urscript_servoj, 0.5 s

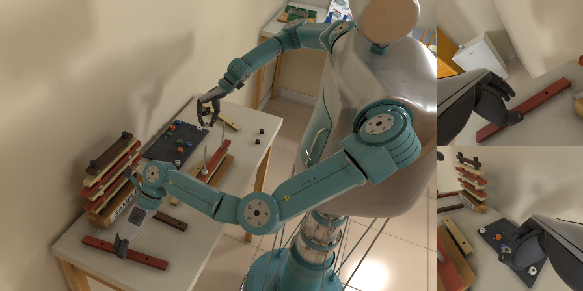R joints 50 64 -73 111 50 -31 63, 455 -201 106, -3 49 -87, 100 8 1, 7, tips 15 30 124, 16 60 126, 7 44 66. L joints 52 20 -51 61 7 -88 113, 606 298 52, 24 -5 -97, -20 -98 0, 34, tips 15 -23 124, 21 -71 126, 4 -71 125. Torso joints 418. Camera 353 841 892, 4 -76 -65, -99 -10 6
servoj([0.8756, 1.1143, -1.2800, 1.9425, 0.8762, -0.5399, 1.0924]) # right
rq_move(237) # right
set_thumb([0.015, 0.030, 0.124]) # right
set_index([0.016, 0.060, 0.126]) # right
set_middle([0.007, 0.044, 0.066]) # right
servoj([0.9039, 0.3427, -0.8893, 1.0604, 0.1214, -1.5280, 1.9719]) # left
rq_move(166) # left
set_thumb([0.015, -0.023, 0.124]) # left
set_index([0.021, -0.071, 0.126]) # left
set_middle([0.004, -0.071, 0.125]) # left
set_torso([0.418])

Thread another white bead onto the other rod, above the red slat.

servoj([1.0447, 1.1427, -1.2513, 2.2476, 0.9777, -0.7777, 1.1564]) # right
rq_move(255) # right
set_thumb([0.015, 0.033, 0.123]) # right
set_index([0.016, 0.055, 0.124]) # right
set_middle([0.007, 0.044, 0.067]) # right
servoj([0.9035, 0.3419, -0.8897, 1.0585, 0.1210, -1.5266, 1.9723]) # left
set_thumb([0.016, -0.023, 0.124]) # left
